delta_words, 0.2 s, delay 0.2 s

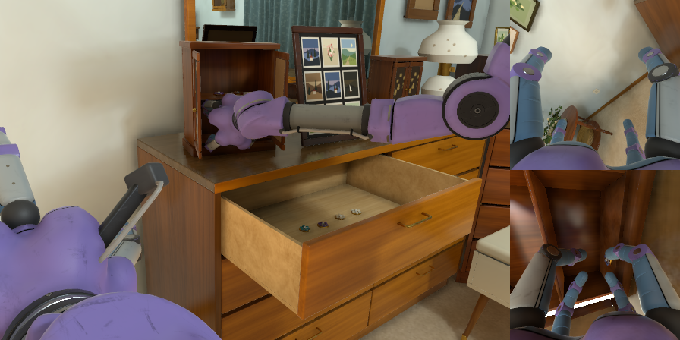R -81 246 1078, -34 29 89, -59 68 -44, 56, tips 0 -35 179, 39 1 179, 3 41 180, -35 0 179. L -221 198 319, -64 18 75, 77 8 64, 195, tips 0 110 179, 110 0 179, 0 -110 179, -110 0 179. Camera 499, 1 32 95, 100 -3 0

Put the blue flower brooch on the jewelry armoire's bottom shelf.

R right 33 up 17 near 66 tipnear 2 ccw 5 open 10t500494500i503499500m497501499r494500500 L right 0
